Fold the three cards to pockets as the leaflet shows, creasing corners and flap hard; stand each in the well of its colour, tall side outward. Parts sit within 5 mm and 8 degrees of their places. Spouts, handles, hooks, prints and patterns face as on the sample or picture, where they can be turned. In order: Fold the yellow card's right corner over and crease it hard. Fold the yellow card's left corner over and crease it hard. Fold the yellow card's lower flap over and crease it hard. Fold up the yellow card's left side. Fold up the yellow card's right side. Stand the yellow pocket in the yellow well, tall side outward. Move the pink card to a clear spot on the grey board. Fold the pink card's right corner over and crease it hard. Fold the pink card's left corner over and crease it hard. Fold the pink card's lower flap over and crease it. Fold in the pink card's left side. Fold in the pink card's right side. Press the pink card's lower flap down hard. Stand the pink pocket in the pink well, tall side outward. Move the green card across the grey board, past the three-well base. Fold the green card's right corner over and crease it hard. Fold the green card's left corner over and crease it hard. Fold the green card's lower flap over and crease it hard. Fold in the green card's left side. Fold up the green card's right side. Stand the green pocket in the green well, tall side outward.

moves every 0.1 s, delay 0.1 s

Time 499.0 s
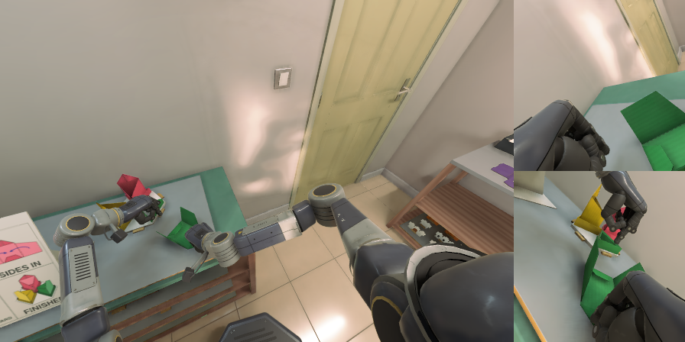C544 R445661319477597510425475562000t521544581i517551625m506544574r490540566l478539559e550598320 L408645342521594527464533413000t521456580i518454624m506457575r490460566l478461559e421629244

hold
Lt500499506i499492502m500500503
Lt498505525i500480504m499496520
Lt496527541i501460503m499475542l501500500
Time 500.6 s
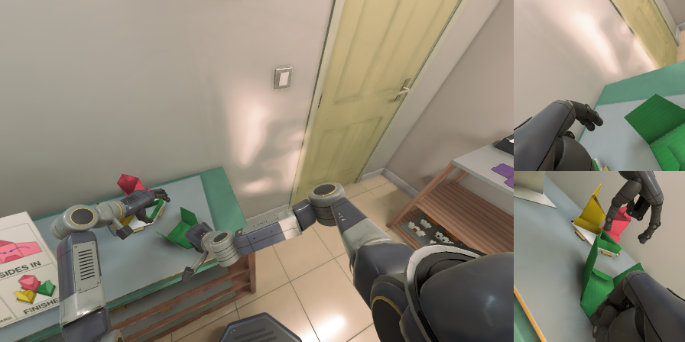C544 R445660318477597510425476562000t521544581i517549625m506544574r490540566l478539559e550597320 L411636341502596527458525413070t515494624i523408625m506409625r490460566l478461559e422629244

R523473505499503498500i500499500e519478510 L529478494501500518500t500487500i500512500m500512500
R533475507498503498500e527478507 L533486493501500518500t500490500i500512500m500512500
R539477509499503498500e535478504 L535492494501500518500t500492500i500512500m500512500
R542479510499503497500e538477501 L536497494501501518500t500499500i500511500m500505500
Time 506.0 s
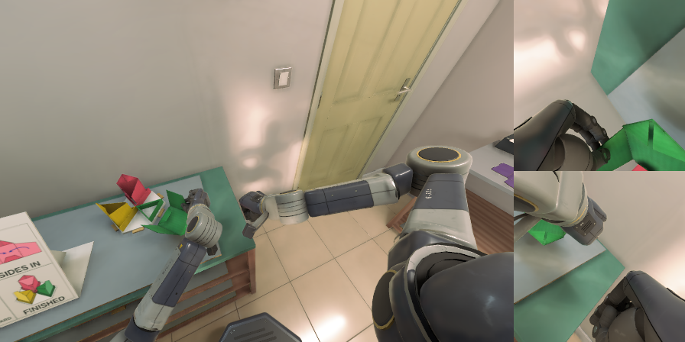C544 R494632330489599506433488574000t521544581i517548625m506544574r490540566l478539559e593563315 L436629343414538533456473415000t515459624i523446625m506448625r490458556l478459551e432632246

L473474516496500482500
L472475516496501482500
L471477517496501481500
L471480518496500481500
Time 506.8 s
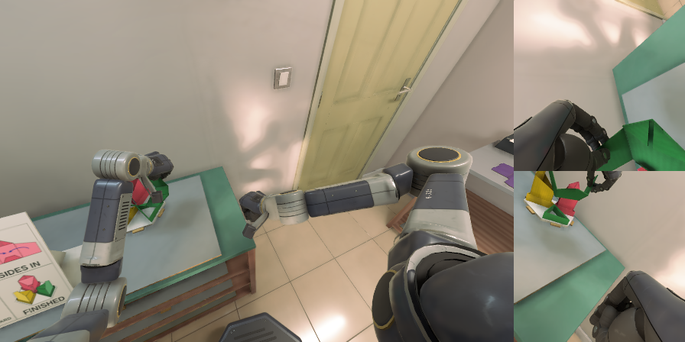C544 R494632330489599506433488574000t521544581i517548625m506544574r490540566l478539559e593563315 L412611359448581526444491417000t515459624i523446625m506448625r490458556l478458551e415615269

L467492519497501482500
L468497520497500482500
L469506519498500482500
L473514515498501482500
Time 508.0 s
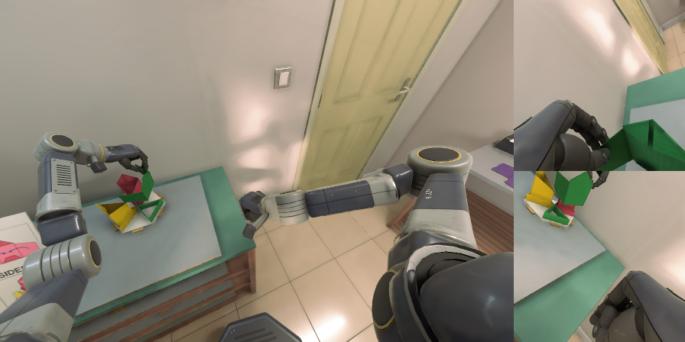C544 R494632330489599506433488574000t521544581i517548625m506544574r490540566l478539559e593563315 L390616373503598518445517418000t515459624i523446625m506448625r490458556l478458551e406595281

L503524499499501502500
L502523499
L501518499
L501514499
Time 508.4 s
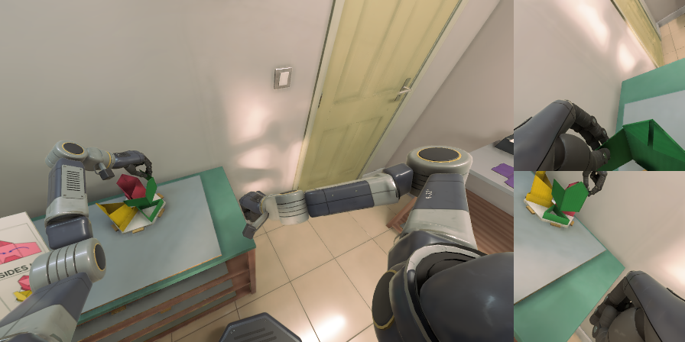C544 R494632330489599506433488574000t521544581i517548625m506544574r490540566l478539559e593563315 L391624373501599517444515419000t515459624i523446625m506448625r490458556l478458551e407598280

L501511498501499500500
L499507494503495498500
L497504490504490496500
L497504487504487494500
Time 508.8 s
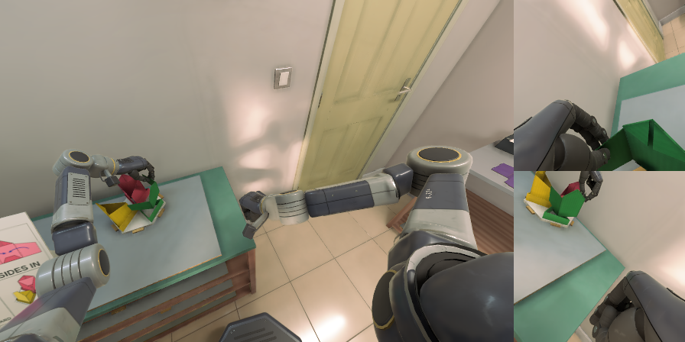C544 R494632330489599506433488574000t521544581i517548625m506544574r490540566l478539559e593563315 L391630372501598519447517417000t515459624i523446625m506448625r490458556l478458551e408602277

L497503486505486493500
L498502487505485492500e508522480
L498503487504485492500t500486495i498508497r500499500
L498503486503485492500
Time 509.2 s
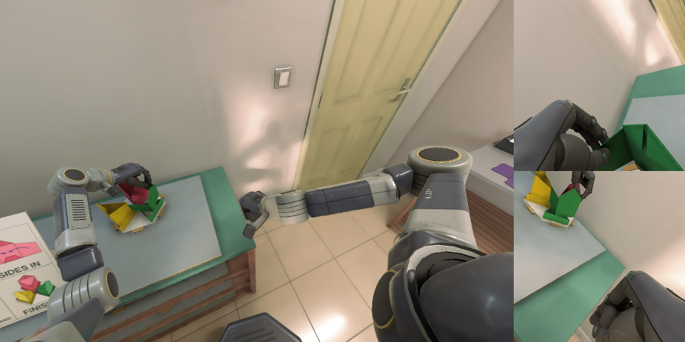C544 R494632330489599506433488574000t521544581i517548625m506544574r490540566l478539559e593563315 L389631367507596527468528409000t515459624i523446625m506448625r490458556l478458551e412614268

L498503486503484493500
L498503487503484493500
L499503487503485492500
L500503487502485493500
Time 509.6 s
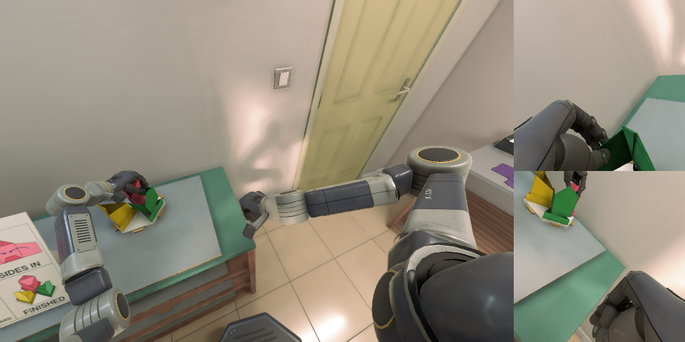C544 R494632330489599506433488574000t521544581i517548625m506544574r490540566l478539559e593564315 L389633362510593534494535406000t515459624i523447625m506448625r490457556l478458551e418622260

L500504488502484493500
L501504488502484493500
L501503489501486493500
L501502494498490495500
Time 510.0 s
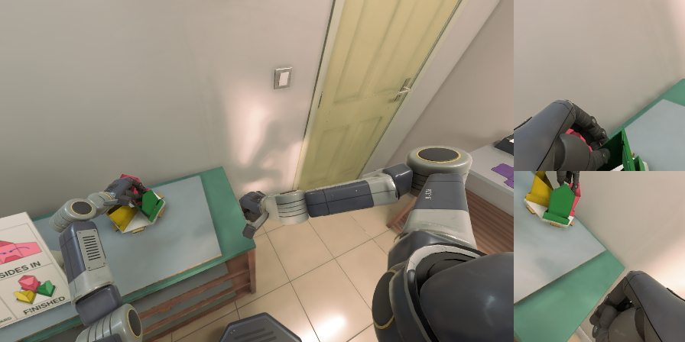C544 R494632330489599506433488574000t521544581i517548625m506544574r490540566l478539559e593564315 L389635357512591540521537410000t515459624i523447625m506448625r490457556l478458551e426628254

L500502498497494497500
L500500500
hold
hold
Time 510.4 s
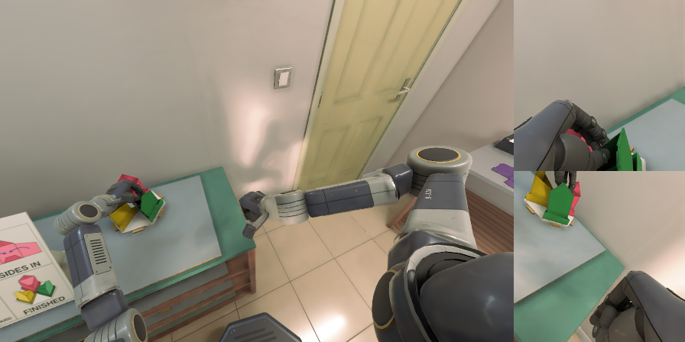C544 R494632330489599506433488574000t521544581i517548625m506544574r490540566l478539559e593564315 L388636356512591539533534412000t515459624i523447625m506448625r490457556l478458551e428629253

hold
hold
hold
L501499498
hold
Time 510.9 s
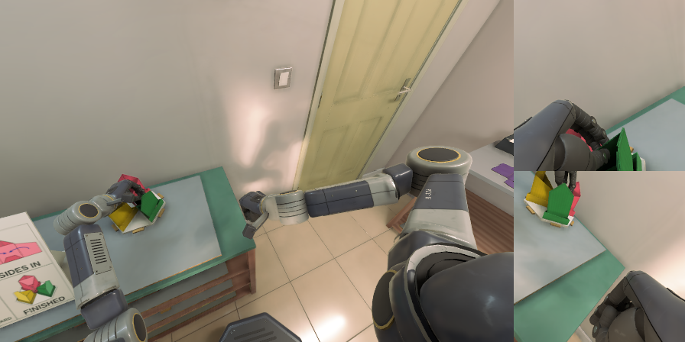C544 R494632330489599506433488574000t521544581i517548625m506544574r490540566l478539559e593564315 L389636356512591539532534412000t515459624i523447625m506448625r490457556l478458551e428629253

hold
L500499500495499498500
L500499502490498496500
L500500505490498497500
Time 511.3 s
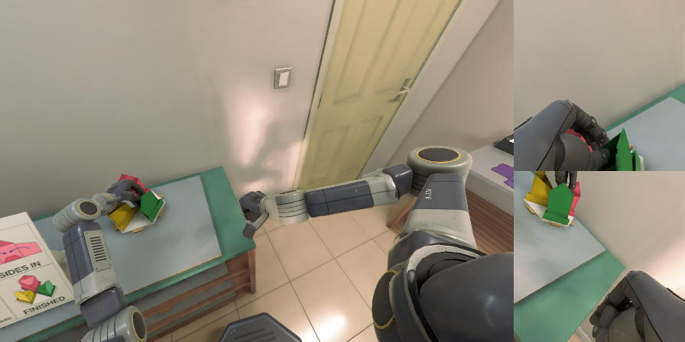C544 R494632330489599506433488574000t521544581i517548625m506544574r490540566l478539559e593564315 L389635356514593535534528410000t515459624i523447625m506448625r490457556l478458551e427628254

L499503506491499499500
L497506507491500497500
L494508508490500494500
L492512508490500490500
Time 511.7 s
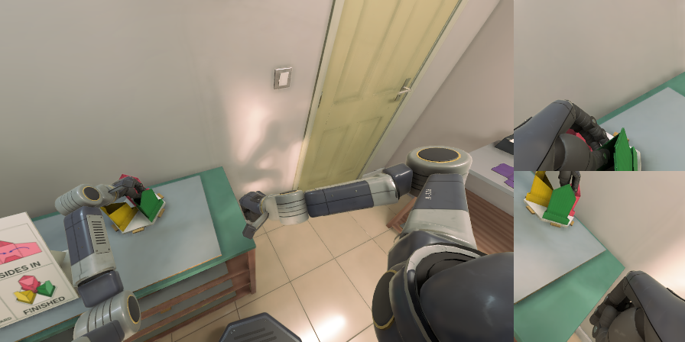C544 R494632330489599506433488574000t521544581i517548625m506544574r490540566l478539559e593564315 L388638358519596521536513408000t515459624i523447625m506448625r490457556l478458551e423624261

L491514508492501488500
L494509504496501492500
hold
L501499498500500500500
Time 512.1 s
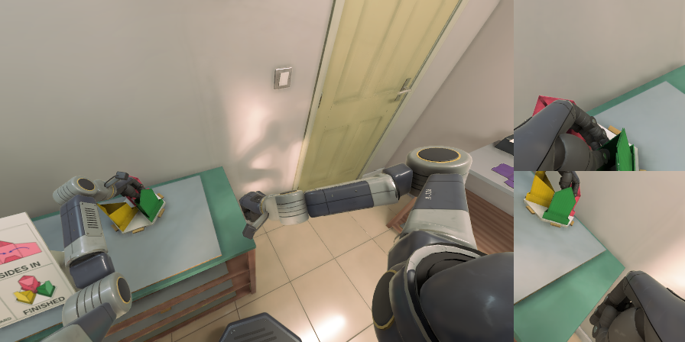C544 R494632330489599506433488574000t521544581i517548625m506544574r490540566l478539559e594564315 L386643361532594511536499407000t515459624i523447625m506448625r490457556l478458551e417617268

hold
Lt501489496i500505498m500505498
Lt500496499i500502499m500502499
Lt500501500i500499500m500499500
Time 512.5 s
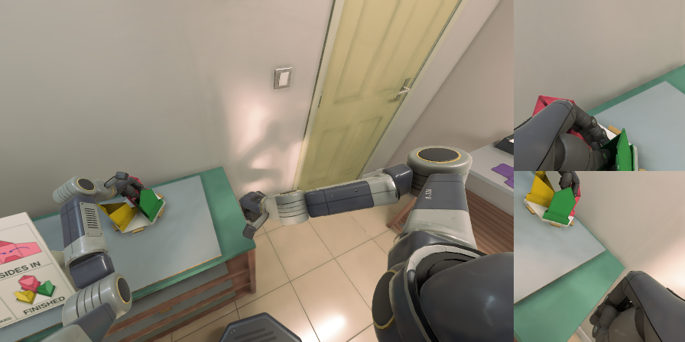C544 R494632330489599506433488574000t521544581i517548625m506544574r490540566l478539559e593564315 L385643361532594511536499407000t515459624i523447625m506447625r490457556l478458551e417617268

Lt500502500i500498500m500498500
Lt500503500i500497500m500497500
Lt500504500i499496500m500496500
Lt500506500i500494500m500494500r500502503l501502503
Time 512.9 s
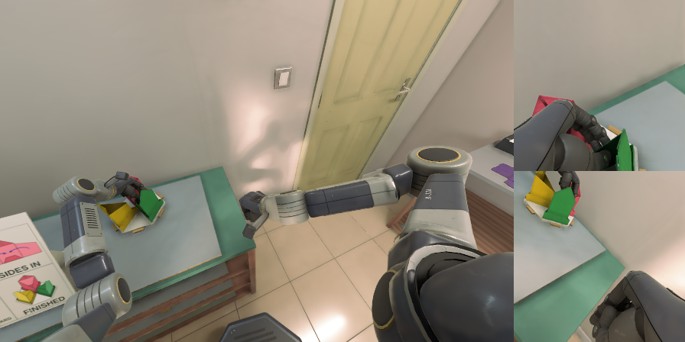C544 R494632330489599506433488574000t521544581i517548625m506544574r490540566l478539559e593564315 L385643361532594511536499407003t515462624i523445625m506445625r490457556l478458551e417617268

Lm500495500r500501503l500501503
Lr500502507l500501504
Lm500498500r500500504l500501502
Lr500500504l501502504
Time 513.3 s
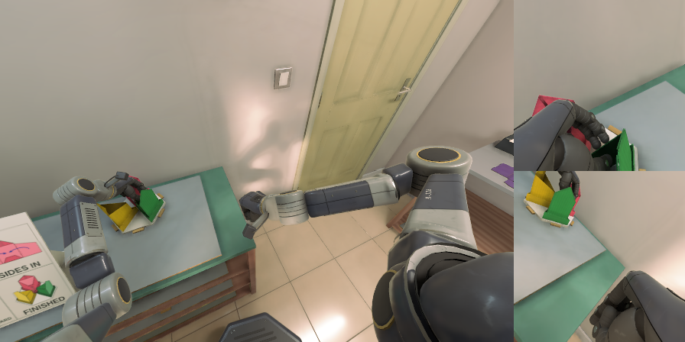C544 R494632330489599506433488574000t521544581i517548625m506544574r490540566l478539559e593564315 L385643361532594511536499407013t515467624i523439625m506439625r490459561l478459555e417617268

L500495499r500500502
L499491499r500500502l501501503
L497484498r500500502
L496477497r500500501l500500502
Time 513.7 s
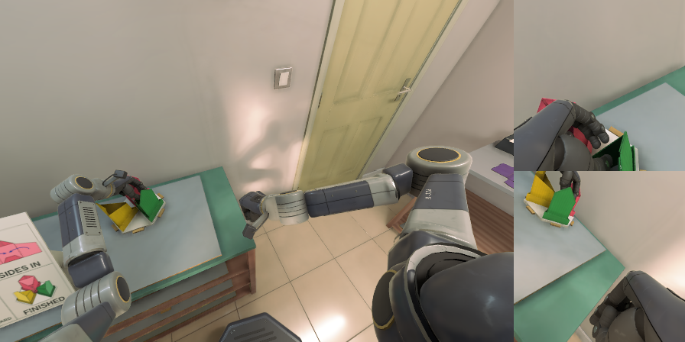C544 R494632330489599506433488574000t521544581i517548625m506544574r490540566l478539559e593564315 L385640361532594511536499407014t515468624i523439625m506438625r490459564l479461558e417617268

L495468497r500501501
L494465497
L496477498r500501501
hold
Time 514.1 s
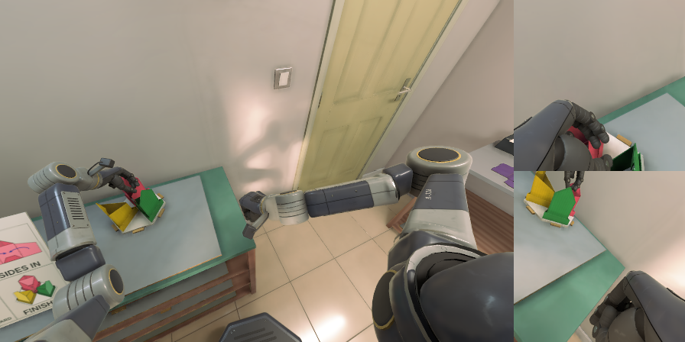C544 R494632330489599506433488574000t521544581i517548625m506544574r490540566l478539559e593564315 L383627360531594511536499407014t515468624i523439625m506438625r490460566l478461560e414613271

hold
hold
L499483498
L498467498t500505500i501495500m500496500
L498456499t500513500i501487500m500487500
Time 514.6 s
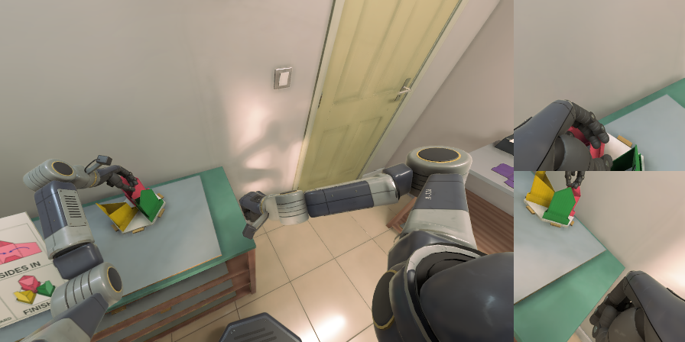C544 R494632330489599506433488574000t521544581i517548625m506544574r490540566l478539559e593564315 L382624360532594511536499407014t515468624i523439625m506438625r490460566l478461560e413611272

L500454499t500521500i500481501m500481500
L502460499t500525500i500476501m500479501
L504471500t500527500i500475500m500475500
L503484500t501524499i500474498m500473500
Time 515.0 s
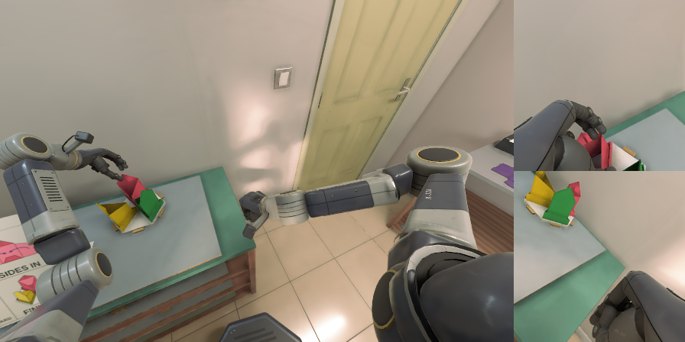C544 R494632330489599506433488574000t521544581i517548625m506544574r490540566l478539559e593564315 L382605360532594511536499407052t515487625i524420626m506420626r490460566l478461560e408603277

Lt500517498
hold
Lt500503499
hold
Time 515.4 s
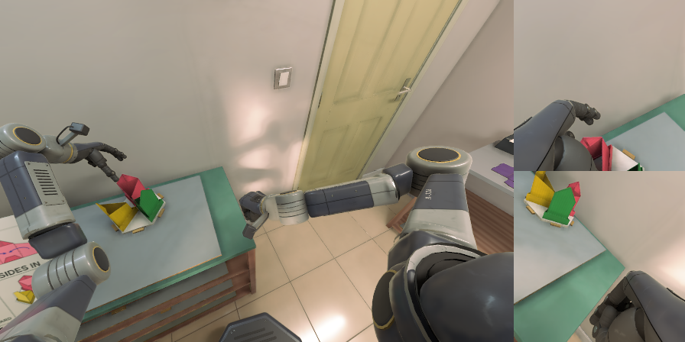C544 R494632330489599506433488574000t521544581i517548625m506544574r490540566l478539559e593564315 L383602360532594511536499407096t515511623i524395624m506394626r490460566l478461560e408601278

Rt500501501i500502500
Rt499499515i499515504m500500510r500499504l500499501
Rt497484536i500536504m499508529r500500522l501497512
Rt494455541i502547501m498536546r498524549l499508536
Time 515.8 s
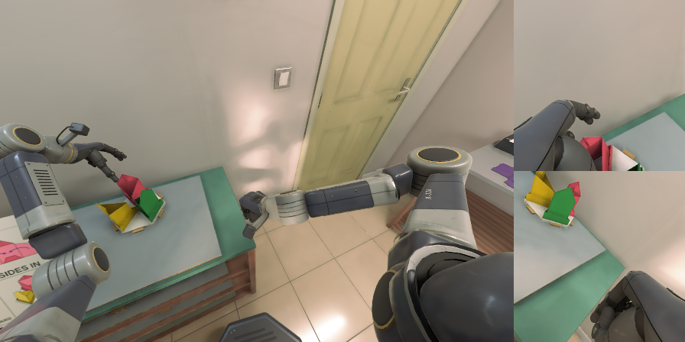C544 R494632330489599506433488574000t521544589i516557627m506543580r490539568l478538560e593564315 L383602360532594511536499407096t515512623i524394624m506393626r490460566l478461560e408601278

Rt495450528i504542496m498558539r498552551l495539547
Rt497460509i504528495m499553521r497563532l493561532
Rt499480498m500528505r500546508l496553509
Rt500492498m500512500l499529495
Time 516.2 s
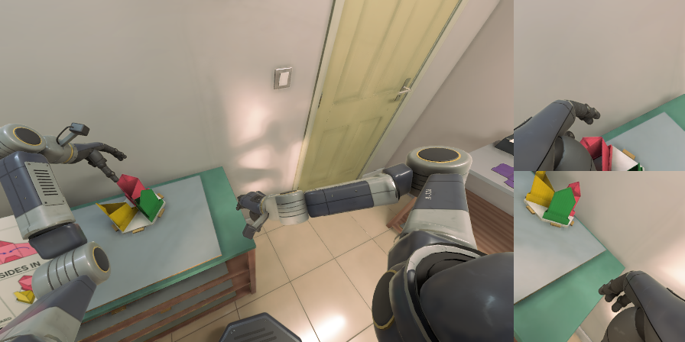C544 R494632330489599506433488574092t515493624i520600626m504600626r487593624l473583609e593564315 L383602360532594511536499407096t515512623i524394624m506393626r490460566l478461560e408601278

Rr500508498l501511495
Rr500504499l500506497
hold
Rr500501500l500501500
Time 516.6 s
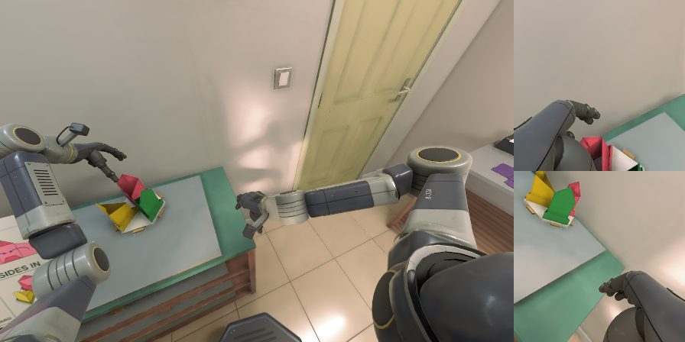C544 R494632330489599506433488574096t515488623i521603625m504606626r488607621l472603603e593564315 L383602360532594511536499407096t515512623i524394624m506393626r490460566l478461560e408601278

Rl500501500
Rl500501499
hold
hold
hold
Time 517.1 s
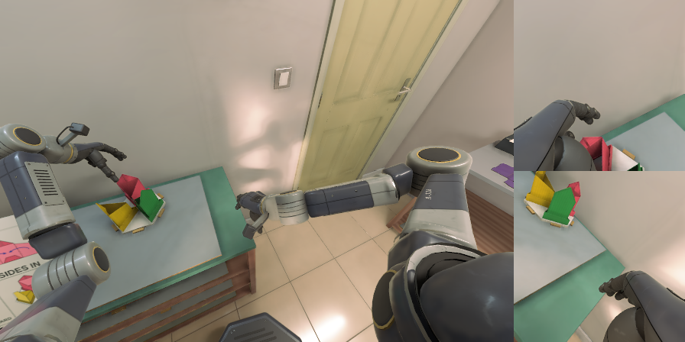C544 R494632330489599506433488574096t515488623i521603625m504606625r488607621l473602604e593564315 L383602360532594511536499407096t515512623i524394624m506393626r490460566l478461560e408601278

hold
hold
hold
hold
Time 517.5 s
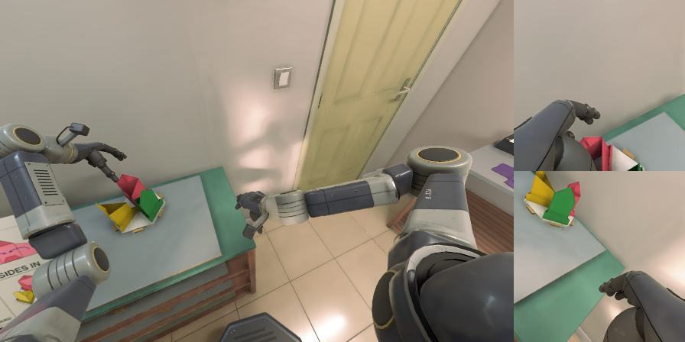C544 R494632330489599506433488574096t515488623i521603625m504606625r488607621l473601604e593564315 L383602360532594511536499407096t515512623i524394624m506393626r490460566l478461560e408601278

hold
hold
hold
hold
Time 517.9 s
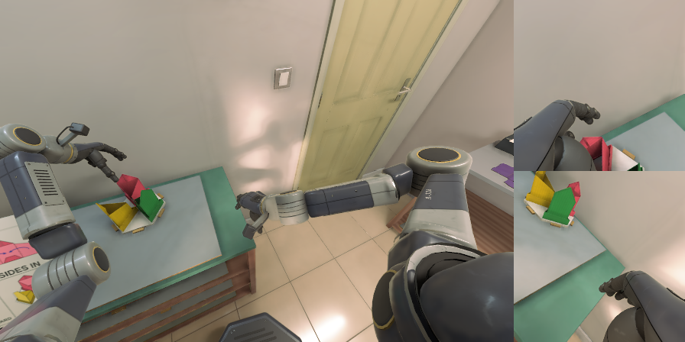C544 R494632330489599506433488574096t515488623i521603625m504606625r488607621l473601604e593564315 L383602360532594511536499407096t515512623i524394624m506393626r490460566l478461560e408601278

done
